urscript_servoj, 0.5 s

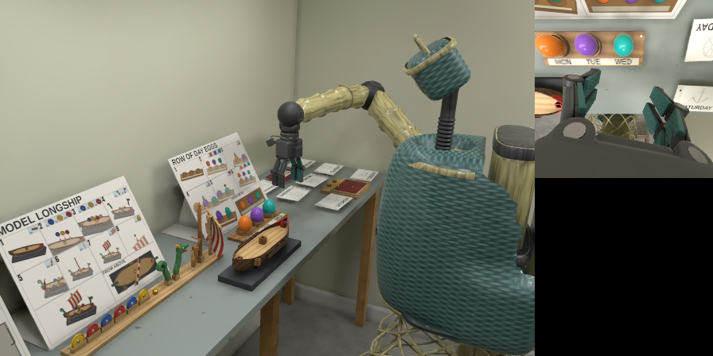R joints 120 51 77 127 111 87 -84, 550 -152 160, 0 0 -100, -37 -93 0, 80. Torso joints 481. Base. Camera -34 1442 756, 36 -87 -33, -92 -39 2
servoj([2.0970, 0.8883, 1.3423, 2.2204, 1.9424, 1.5242, -1.4726])
rq_move(72)
set_torso([0.481])
set_base([0.000, 0.000, 0.0000])

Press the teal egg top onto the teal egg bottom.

halt
